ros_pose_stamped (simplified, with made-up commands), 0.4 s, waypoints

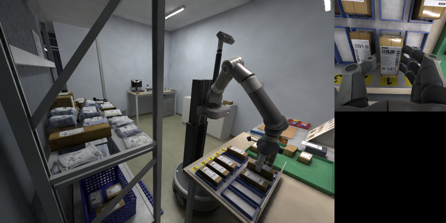R 562 -215 929, -1 1 -100, -3 100 1, 51, tips 0 -38 176, 30 36 178, 0 36 178, -30 35 178. Base. Camera 698 -1014 1434, -76 57 -31, 59 81 3
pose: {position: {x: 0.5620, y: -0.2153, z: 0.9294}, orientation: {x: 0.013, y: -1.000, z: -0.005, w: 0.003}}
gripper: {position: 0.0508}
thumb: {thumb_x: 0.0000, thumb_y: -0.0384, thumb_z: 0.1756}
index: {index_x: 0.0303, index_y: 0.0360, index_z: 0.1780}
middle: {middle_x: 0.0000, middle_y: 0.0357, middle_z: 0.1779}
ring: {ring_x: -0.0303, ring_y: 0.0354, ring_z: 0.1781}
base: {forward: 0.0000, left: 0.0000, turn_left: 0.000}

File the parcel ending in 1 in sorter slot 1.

pose: {position: {x: 0.5622, y: -0.2158, z: 0.9255}, orientation: {x: 0.013, y: -1.000, z: 0.000, w: 0.001}}
gripper: {position: 0.0358}
thumb: {thumb_x: 0.0000, thumb_y: -0.0232, thumb_z: 0.1724}
index: {index_x: 0.0303, index_y: 0.0278, index_z: 0.1766}
middle: {middle_x: 0.0000, middle_y: 0.0275, middle_z: 0.1765}
ring: {ring_x: -0.0303, ring_y: 0.0273, ring_z: 0.1769}
